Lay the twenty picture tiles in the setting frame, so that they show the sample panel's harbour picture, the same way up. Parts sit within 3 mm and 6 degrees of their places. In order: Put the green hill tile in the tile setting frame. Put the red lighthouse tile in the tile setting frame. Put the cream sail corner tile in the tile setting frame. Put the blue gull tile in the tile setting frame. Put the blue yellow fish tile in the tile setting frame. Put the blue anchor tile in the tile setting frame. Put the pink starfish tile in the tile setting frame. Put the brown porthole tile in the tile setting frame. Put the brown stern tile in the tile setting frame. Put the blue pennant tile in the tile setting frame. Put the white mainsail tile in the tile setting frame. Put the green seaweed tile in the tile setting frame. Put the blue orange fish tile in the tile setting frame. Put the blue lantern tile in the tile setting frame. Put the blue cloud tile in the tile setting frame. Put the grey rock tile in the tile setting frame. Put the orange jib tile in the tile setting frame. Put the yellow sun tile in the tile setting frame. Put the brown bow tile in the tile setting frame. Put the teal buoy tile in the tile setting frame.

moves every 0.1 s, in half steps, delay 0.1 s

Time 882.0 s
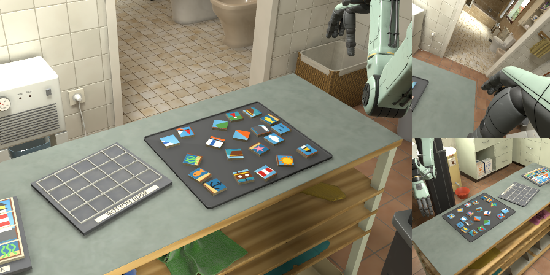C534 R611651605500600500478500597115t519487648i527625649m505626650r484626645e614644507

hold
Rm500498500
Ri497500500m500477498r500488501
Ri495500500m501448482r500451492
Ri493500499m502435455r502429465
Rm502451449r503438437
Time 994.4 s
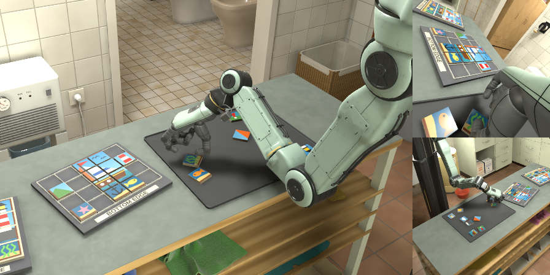C534 R494714537497599489402500519030t521522629i522590631m508553589r487549580e569688475

R511526503500508500500
R503522500
R500516500
R500510500
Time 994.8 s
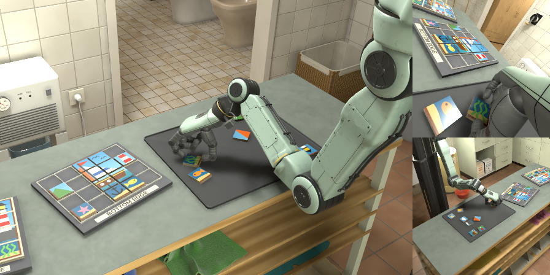C534 R498719538496599488404499526030t521522629i522590631m508553589r487549580e573689472

hold
hold
hold
R497500497t501503500i500498500
R496500496t501505500i500495500
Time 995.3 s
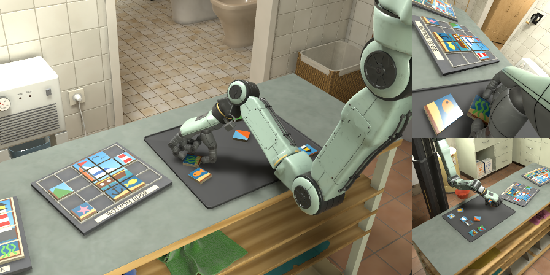C534 R498720538496599488404499526030t521522629i522590631m508553589r487549580e573689471

Ri500496500
Rt500503499i500495500
Rt500501499i500498499
R500498500t500504498i501495498m500500498r500500498
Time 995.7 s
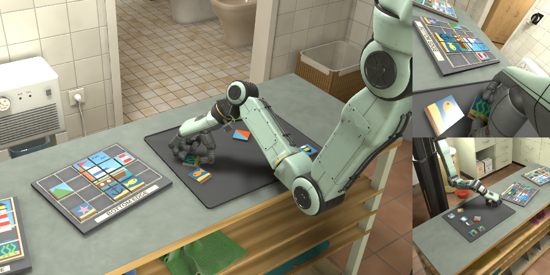C534 R497720538496599488403499526025t522525630i522586631m508553589r487549580e573689471

R500486500t500508498i501493497m500500496r500500496
R499474499i501492497
R488466490500508500500t501509498i502491497m500500496r500500496
R474464481500516500500t501509497m500500496r500500497
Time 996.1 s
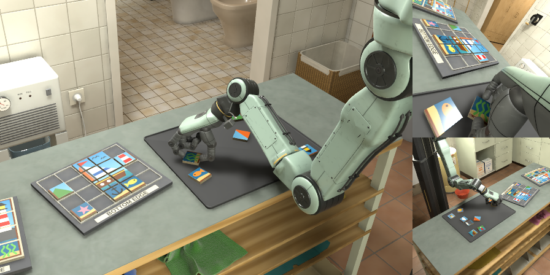C534 R497717538496599489403499526025t522525629i522586631m508553586r487549576e572689472

R456470467499524499500i501491497m500500496r500500497
R440480455500530500500m500500496r500500497
R426490446500532500500
R419498441500534500500m500500496r500501497
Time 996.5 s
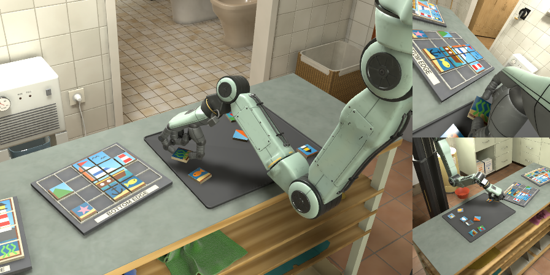C534 R488711531495599489410500543025t523525629i522586631m508553581r487549573e570690468

R424506445501534501500
R434512449501532501500m500501497r500501497
R452514463501526501500
R467512476500518503500r500501498
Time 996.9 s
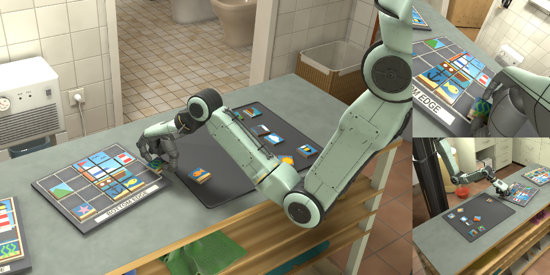C534 R471712519492599491424500564025t523525629i522586631m508553577r487550570e565690462

R484508488499510501500
hold
hold
hold
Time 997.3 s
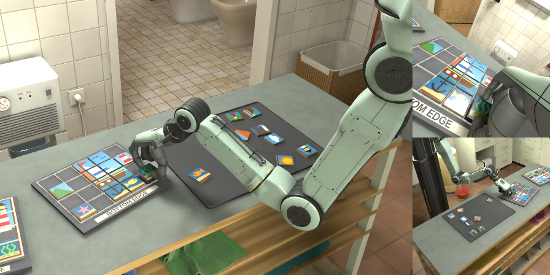C534 R466714516491599492430500571025t523525629i522586631m508554576r487551568e564690460

R500510500
R501520501500502500500
R501520501
R500512500
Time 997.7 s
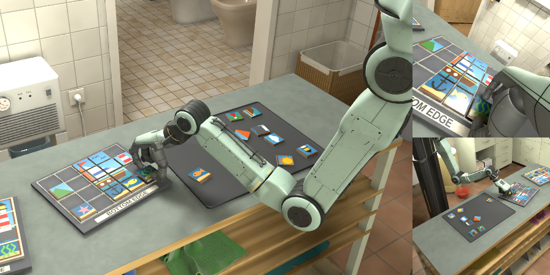C534 R467716516491599492430500571025t523525629i522586631m508554576r487551568e565690460

R500506500
hold
hold
Rt500505499i501495499
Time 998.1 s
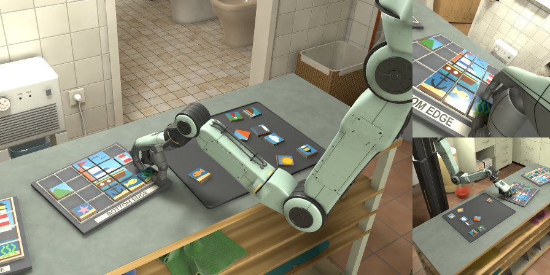C534 R466717516491599492430499572025t523525629i522586631m508554576r487551568e565690459

R500502500t500501500i500499500
Rt500499500i500501500
R500500500
R500490500t500498500i500502500
R503480500t500498500i500502500
R514476501i500503500m500499505r500499505
R531474504500498500500m500500507r500499506
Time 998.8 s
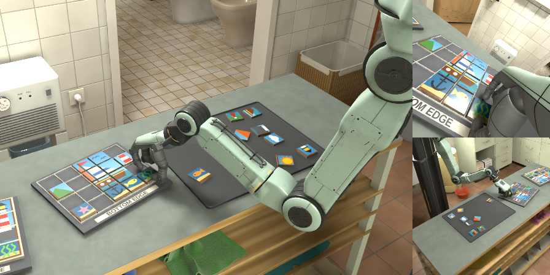C534 R467716516491599492430500572028t523523629i522588631m508554576r487551568e565690460

R553478508500496500500m500500507r500499506
R570484511500496500500m500500507r500499507
R587494512499496499500t499500500m500499506r500499506
R596502512499496499500m500499505
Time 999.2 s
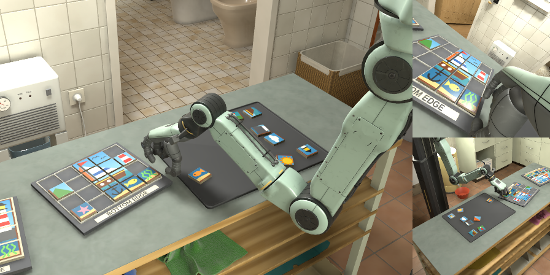C534 R478711517491599492429499570030t523523629i522590631m508553584r487549575e570692458

R590512512500496500500
R579520512
R558526509500496497500
R538528506
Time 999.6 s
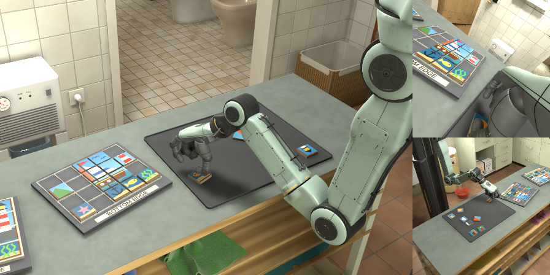C534 R497713520491599491427499568029t522523629i522590631m508552589r487549579e582694452

R518526502
R506524500
R500518500
R500510500
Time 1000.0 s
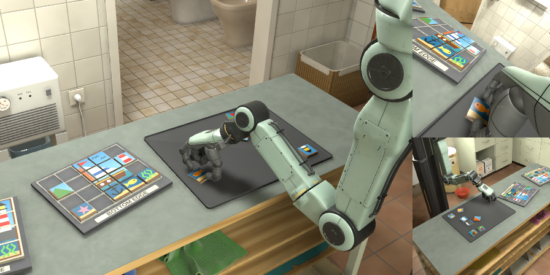C534 R503719521492599491426500567029t522523629i522590631m508552589r487549579e585694449

R500504500
hold
hold
R497500500t500503500i500497500
R496502498t500504500i500495500
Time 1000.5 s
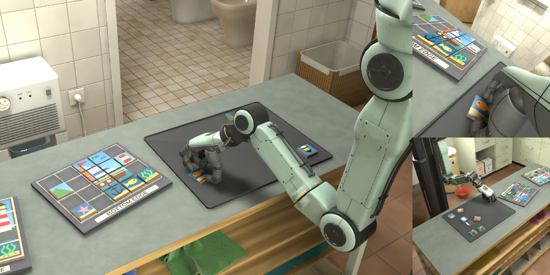C534 R503720521492599491426500567029t522523629i522590631m508552589r487549579e586694448

hold
R499500499t500503499i500495500
Rt500502499i500498499
R500498500t501505498i501495498m500500498r500500498
